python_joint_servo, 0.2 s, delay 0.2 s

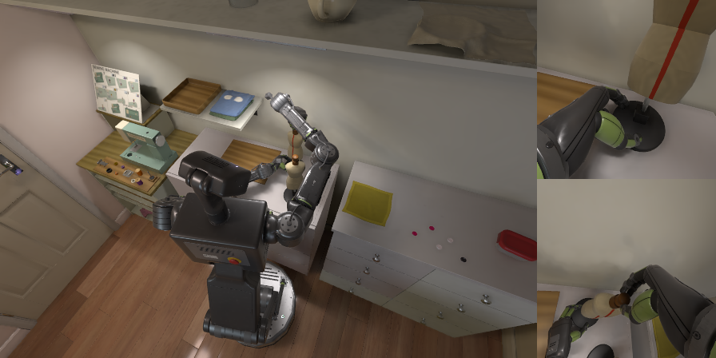R joints 96 21 -75 70 51 -104 79, 629 -176 318, 0 0 -100, 75 -66 0, 17, tips 9 32 123, 23 63 125, 6 65 125, -10 42 57, -22 42 52. L joints 47 -1 -66 58 -1 -33 107, 618 -148 24, 25 -70 -67, -96 -26 -9, 61, tips 20 -11 125, 23 -86 125, 9 -87 125, -9 -41 65, -21 -40 58. Torso joints 479. Base. Camera -318 -268 1147, 58 16 -80, 17 -98 -7
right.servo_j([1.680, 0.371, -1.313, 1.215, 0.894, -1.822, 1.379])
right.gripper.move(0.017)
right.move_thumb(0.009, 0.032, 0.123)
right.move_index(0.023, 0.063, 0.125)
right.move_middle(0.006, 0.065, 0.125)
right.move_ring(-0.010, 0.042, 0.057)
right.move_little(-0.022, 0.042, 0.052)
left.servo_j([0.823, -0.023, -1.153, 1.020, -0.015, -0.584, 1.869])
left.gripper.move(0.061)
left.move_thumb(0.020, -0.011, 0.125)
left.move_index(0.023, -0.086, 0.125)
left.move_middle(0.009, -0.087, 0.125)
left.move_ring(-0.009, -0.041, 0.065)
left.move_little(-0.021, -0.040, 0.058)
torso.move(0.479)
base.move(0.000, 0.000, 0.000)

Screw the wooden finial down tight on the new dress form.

right.servo_j([1.688, 0.307, -1.317, 1.123, 0.867, -1.908, 1.498])
right.gripper.move(0.003)
right.move_thumb(0.021, 0.064, 0.109)
right.move_index(0.021, 0.049, 0.120)
right.move_middle(0.006, 0.047, 0.117)
right.move_ring(-0.010, 0.043, 0.056)
right.move_little(-0.022, 0.042, 0.051)
left.servo_j([0.816, -0.028, -1.156, 1.000, -0.019, -0.589, 1.872])
left.gripper.move(0.064)
left.move_thumb(0.015, -0.008, 0.125)
left.move_middle(0.006, -0.087, 0.125)
left.move_little(-0.021, -0.040, 0.057)
